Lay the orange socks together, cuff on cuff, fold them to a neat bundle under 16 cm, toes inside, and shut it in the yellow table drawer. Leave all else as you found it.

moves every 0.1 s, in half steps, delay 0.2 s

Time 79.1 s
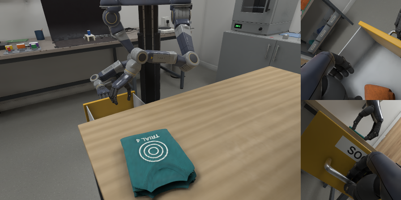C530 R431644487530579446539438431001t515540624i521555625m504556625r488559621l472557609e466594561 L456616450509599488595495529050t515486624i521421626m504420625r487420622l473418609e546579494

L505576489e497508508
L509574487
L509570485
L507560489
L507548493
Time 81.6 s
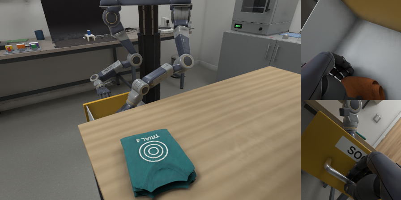C530 R431644487530579446539438431001t515540624i521555625m504556625r488559621l473557608e466594561 L457652444510599487597494524051t515486624i521421626m504420625r487420622l473418609e540584498

Ri500494498 L502504504t500495501i500505500r500505500l500505500
Rl500498499 Li500505500m500504501r500505500
Lt500495500i500506500m500504500r500505500l500505500
Li500506500m500505500r500505500l500505500
Lt501495500i500506500m500505500r500505500l500505500
Lt501495500i500506500m500505500r500506500l500505500
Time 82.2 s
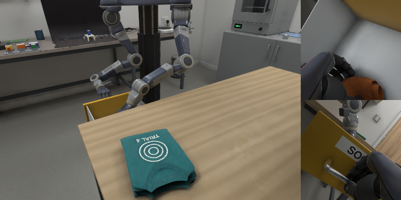C530 R431644488530579446538438431001t515540624i521556625m504556625r487559621l472557608e466594561 L457652444510599487597494524043t514484625i521427626m504425626r488426622l473424609e540584498

Li500506500m500505500r500506500l500505500
Lt501494500i500506500m500505500r500506500l500505500
Lt501494500i500506500m500505500r500506500l500505500
Lt501494500i500506500m500505500r500506500l500505500
Lt502493500i500506500m500505500r500506500l500505500
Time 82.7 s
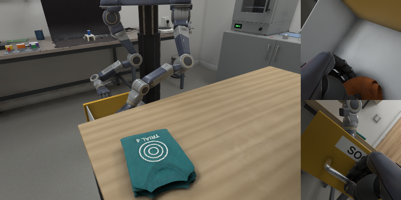C530 R431644488530579446539438431001t515540624i521555625m504556625r487559621l472557608e466594561 L457652444510599486597494524030t514480625i521437626m504433625r488435622l472433609e540584498

Lt502492500i500507500m500505500r500506500l500505500
Lt502492500i500507500m500506500r500506500l500505500
L502506504t501497499i500507499m500506499r500506500l500505500
L502506504i500508498m500506499r500506499l500505500
L502504504i500507498m500506500r500506499l500505500
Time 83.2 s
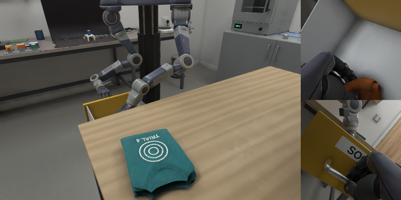C530 R431644488530579446539438431001t515540624i521555625m504556625r487559621l472557608e466594561 L457652444510599486597494524019t514476625i521444626m504440626r487443622l472440609e540584498

Lm500505500r500506500l500506500
Lm500505500l500506500
Lm500506499l501505500
L504506504m500506499
Lt501491499m500502499
